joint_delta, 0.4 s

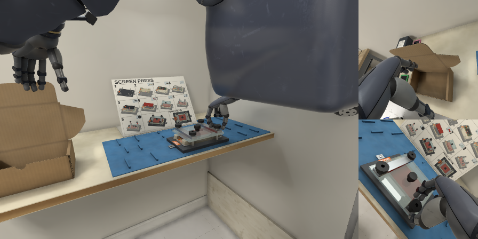R joints 10 41 -32 129 25 -74 29, 429 -163 76, 1 2 -100, 94 35 1, 35, tips 15 21 124, 24 72 125, 6 72 126, -10 40 65, -21 39 59. L joints 31 60 -14 128 41 -111 65, 463 375 268, 0 0 -100, -81 -58 0, 96, tips 15 12 123, 21 -106 124, 4 -106 125, -13 -107 122, -28 -104 102. Torso joints 760. Camera -116 297 301, 85 -45 -27, -47 -88 -3

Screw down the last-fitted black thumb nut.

R491474469536448455524501t500500500i500500500m500500500r500500501l500500500 L500500501504501497502500
